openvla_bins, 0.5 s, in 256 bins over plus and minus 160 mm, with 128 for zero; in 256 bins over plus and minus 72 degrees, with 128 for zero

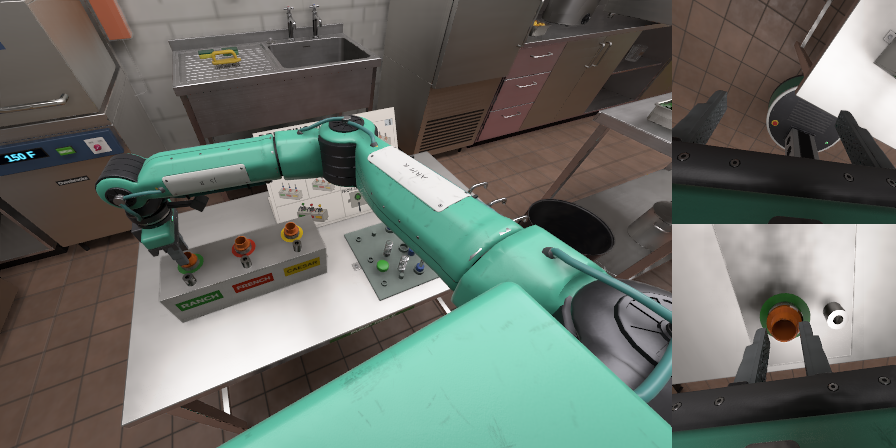R -347 66 604, -1 66 75, 38 70 -61, 30. L -528 177 341, 0 67 75, 74 -50 45, 110. Base. Head -27 48. Camera 649, 0 -66 -75

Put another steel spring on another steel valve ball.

170 106 116 128 128 128 70 128 128 128 128 128 128 255 128 128 128 128 128
